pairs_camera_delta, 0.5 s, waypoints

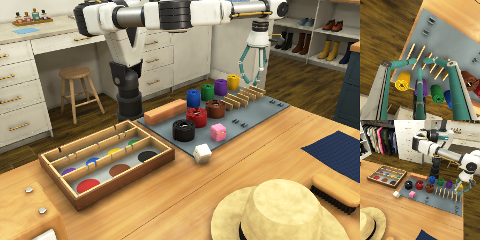R 294 -156 1210, 0 87 49, -78 31 -55, 23, tips 0 -18 200, 15 9 199, -16 9 200. Base. Camera 543, -1 -87 -49

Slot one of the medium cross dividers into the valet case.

position x=+30 y=+3 z=+32 rotation rx=+0.1 ry=-1.8 rz=-1.9 grip=-1 thumb thumb_x=+0 thumb_y=-1 thumb_z=+0 index index_x=+1 index_y=+0 index_z=+0 middle middle_x=+0 middle_y=+0 middle_z=+0 | base forward=+0 left=+0 turn_left=+0.0
